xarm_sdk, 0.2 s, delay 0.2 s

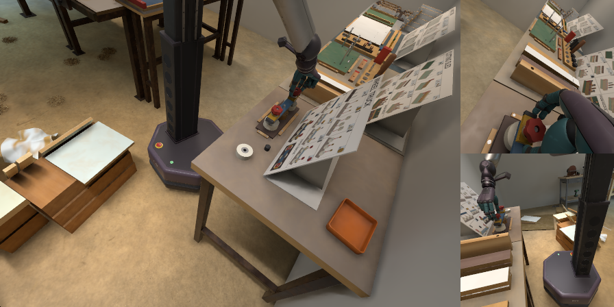R 446 178 920, 0 -1 -100, -7 100 -1, 50, tips 15 14 124, 24 80 126, 7 79 126, -10 40 66, -22 40 59. Base. Camera 794 -558 1412, -39 49 -78, 62 76 17
arm.set_servo_cartesian([445.5, 177.8, 920.1, -179.5, -0.2, -176.1])
arm.set_gripper_position(446)
arm.move_thumb(15.0, 14.3, 124.5)
arm.move_index(23.6, 80.0, 125.9)
arm.move_middle(6.7, 79.4, 125.6)
arm.move_ring(-9.7, 40.4, 65.7)
arm.move_little(-21.7, 39.7, 58.8)
base.move(0.0, 0.0, 0.0)

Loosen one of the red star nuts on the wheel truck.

arm.set_servo_cartesian([446.0, 178.6, 921.1, -179.9, 0.0, -237.2])
arm.move_thumb(14.3, 13.9, 124.5)
arm.move_index(23.6, 79.9, 125.8)
arm.move_ring(-9.8, 40.1, 66.2)
arm.move_little(-20.7, 38.7, 59.8)
base.move(-0.1, 0.0, 0.0)
